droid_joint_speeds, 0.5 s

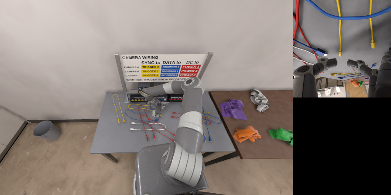R joints 32 84 52 92 -117 99 69, 541 -65 48, -25 -45 -86, 75 -65 12, 26, tips 0 -26 157, 30 122 159, 0 23 160, -30 123 158. Torso joints 927. Base. Camera 15 146 989, 61 -9 -79, -14 -99 0

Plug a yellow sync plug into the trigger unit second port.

[-0.01, 0.07, -0.03, -0.05, -0.01, -0.05, 0.04, 0.91, 0.000, 0.014, 0.000, 0.000, -0.003, 0.003, 0.000, -0.008, 0.000, 0.000, 0.000, 0.000, 0.000, 0.000, 0.000, 0.000]
